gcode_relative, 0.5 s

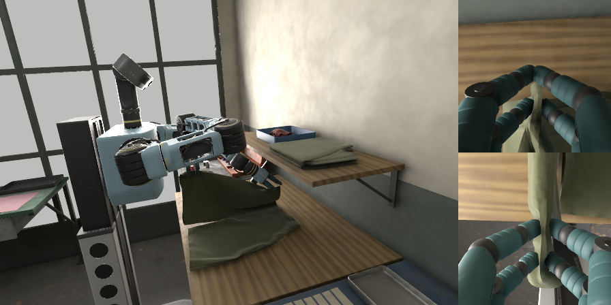R 247 99 253, 0 11 -99, 0 -99 -11, 1, tips 18 0 130, 19 17 130, -19 16 130, -19 -2 130. L 629 71 130, 76 -8 -64, -9 -100 0, 0, tips 19 4 131, 19 -5 133, -19 -6 132, -19 10 131. Base. Camera 161 -908 589, 24 94 -25, 96 -27 -8

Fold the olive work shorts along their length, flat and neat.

T1 G91 G1 X-0.2 Y-0.4 Z0.3 A0.0 B0.0 C0.0 S0.0
